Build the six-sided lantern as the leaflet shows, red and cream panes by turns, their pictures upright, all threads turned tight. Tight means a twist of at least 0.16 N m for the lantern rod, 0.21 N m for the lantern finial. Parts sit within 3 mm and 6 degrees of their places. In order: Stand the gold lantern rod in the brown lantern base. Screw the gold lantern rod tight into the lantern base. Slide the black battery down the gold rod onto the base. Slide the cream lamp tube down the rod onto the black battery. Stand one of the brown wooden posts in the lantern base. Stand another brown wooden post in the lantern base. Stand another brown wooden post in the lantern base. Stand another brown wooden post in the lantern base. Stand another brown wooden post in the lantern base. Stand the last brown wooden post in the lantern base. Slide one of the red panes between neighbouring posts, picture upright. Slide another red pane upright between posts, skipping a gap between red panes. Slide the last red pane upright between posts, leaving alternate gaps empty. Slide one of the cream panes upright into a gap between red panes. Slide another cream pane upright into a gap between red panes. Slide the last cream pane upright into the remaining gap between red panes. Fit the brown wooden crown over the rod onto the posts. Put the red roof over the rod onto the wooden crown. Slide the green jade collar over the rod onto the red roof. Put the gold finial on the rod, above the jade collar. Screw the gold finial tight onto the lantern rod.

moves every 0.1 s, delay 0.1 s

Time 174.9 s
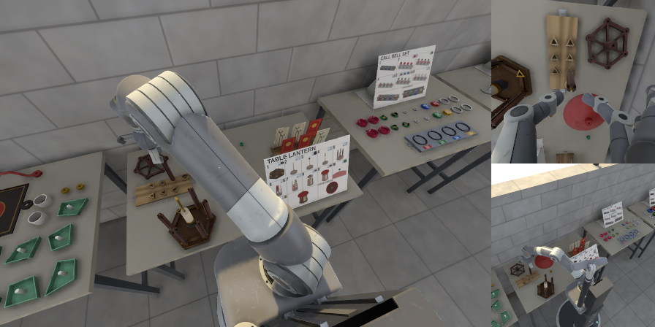C554 R406676387498600507468493594033t500471676i530624657m500527678r470625657e467559320

R499521500
R500517499
R500512500501500501500t500504500m500495500
R501508500t500512500m500488500
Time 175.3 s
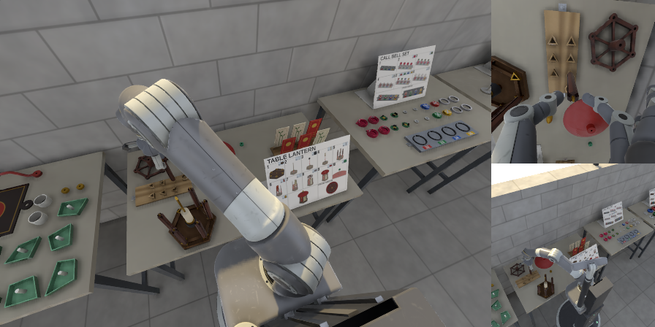C554 R406685387498600507468493594033t500471676i530624657m500527678r470625657e464564321

R501504500t500512500m500488500
R500502500t500505499i500499501m500493498r500499501
Rt500509496i500496504m500485493r500493506
Rt500514493i500493506m500475488
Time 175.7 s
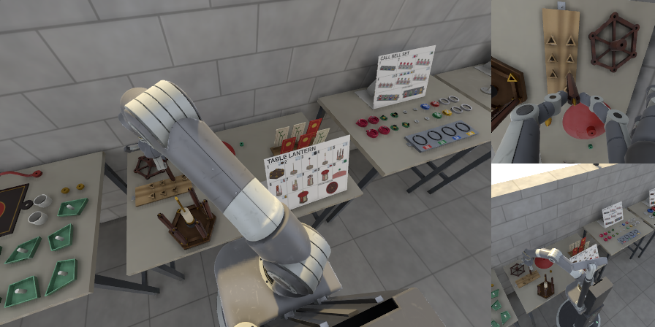C554 R406687387497600507468492594018t500479676i530624657m500520679r470625657e464564321

Rt500516493i500492506m500475488r500492506
Rt500516494i500492506m500475489r500492506
Ri500492506r500492506
Ri500492505r500492505
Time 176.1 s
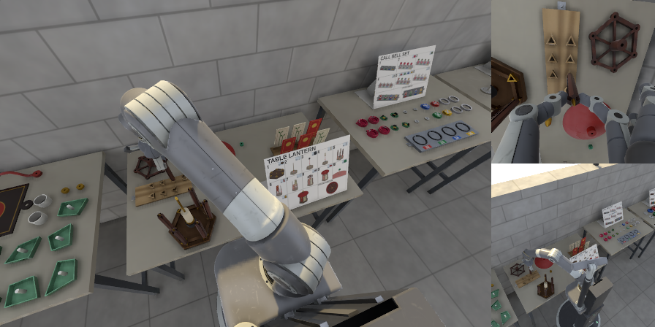C554 R405687386497600507468492594016t500479675i530616664m500518677r470616664e464564321

Ri500492505r500492505
R501497500i500492505r500492505
R501489500i500492505r500492505
R500479500i500492505r500492505
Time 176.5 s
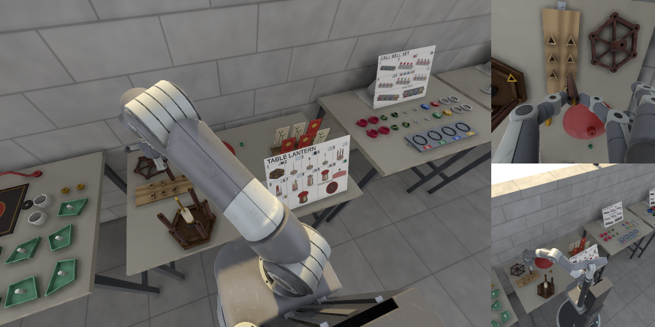C554 R406687386497600507468492594016t500479675i530607670m500518677r470606670e464564321

R501470497i500491504r500493503
R502466494
R506469486
R510475477i500498501r500498501
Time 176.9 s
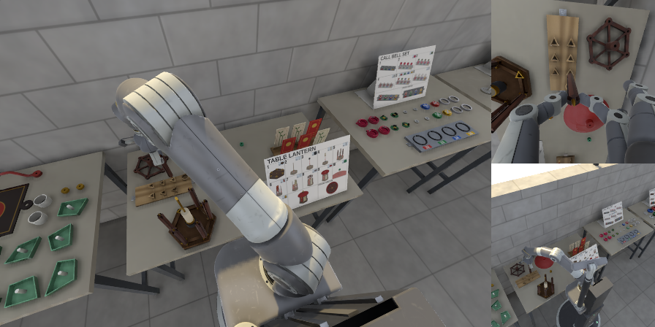C554 R406675385497600508468492594016t500479675i530596675m500518677r470597675e468558317

R514483465
R518489455
R520495450
R520500450499499499500
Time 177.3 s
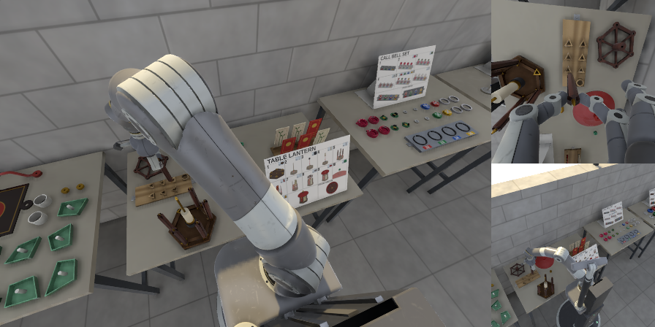C554 R412667371497600508468492594016t500479675i530594676m500518677r470595676e476546307

R520507452
R518512455
R514516464
R510519475
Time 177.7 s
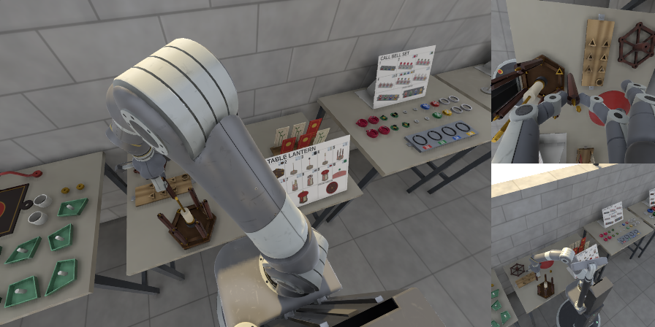C554 R421669349497600508467492594016t500479675i530594676m500518677r470595676e483538297

R506518487
R502514495
R501509499
R500505500
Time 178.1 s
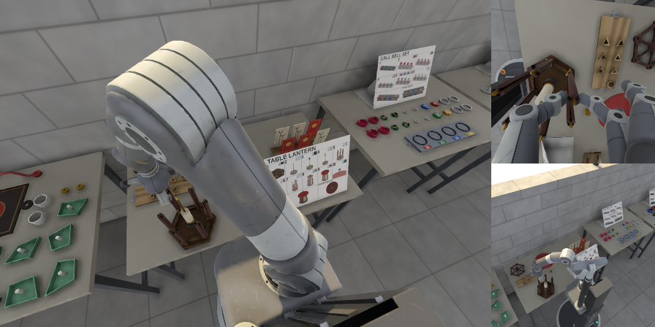C554 R424677342498600507467492594016t500479675i530594676m500518677r470595676e482538295

R500502500
R500501501
hold
hold
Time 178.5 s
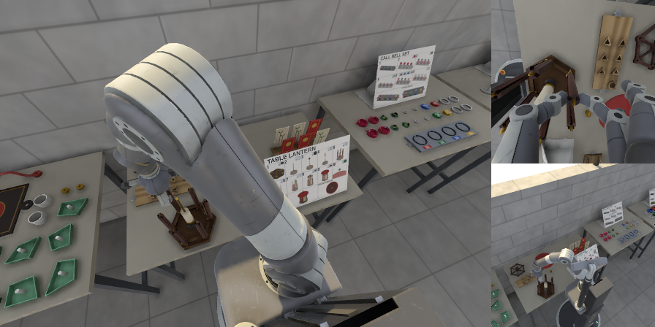C554 R424678342498600507467493594016t500479675i530594676m500518677r470595676e481539296

hold
R501505500500500501500
R501510501
R501509501
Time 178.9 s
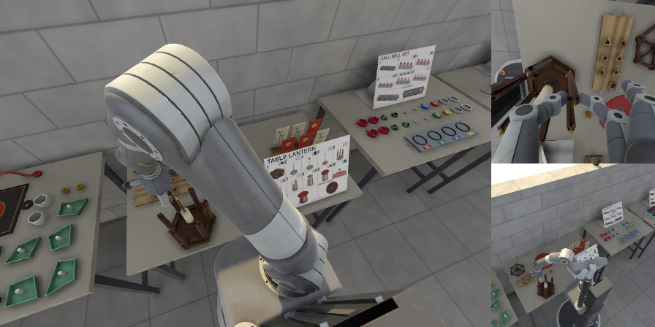C554 R424680342497600507467492594016t500479675i530594676m500518677r470595676e481539296

R500505500
R500502499
hold
R500500500500499500500
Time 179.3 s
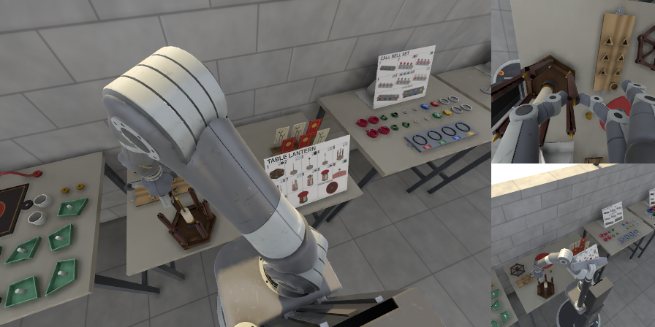C554 R424682342497600507467492594016t500479675i530594676m500518677r470595676e479540297

hold
hold
R500503500
R500506500
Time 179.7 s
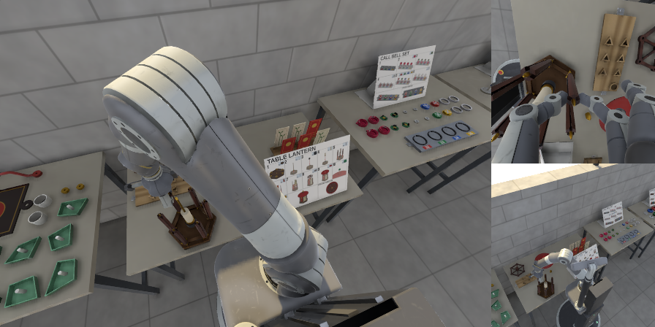C554 R424683342497600507466492594016t500479675i530594676m500518677r470595676e479540297

R500505500
R501504500t500512496m500481493
Rt500504499m500493498
Rt500499500m500501500
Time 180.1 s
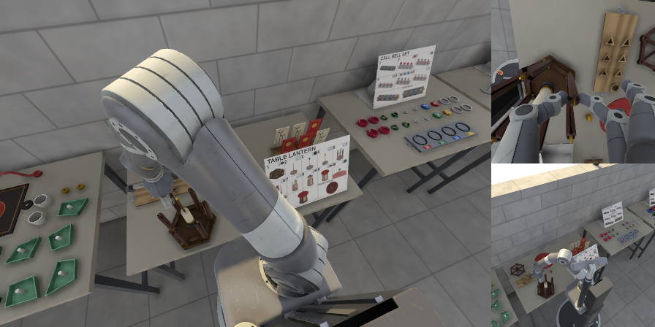C554 R424685342497600507466492594016t500479675i530594676m500519678r470595676e478541298

R500501500t500498500m500502500
Rt500496500m500503500
Rt500496500m500503500
Rt500495500i500514493m500504500r500514492
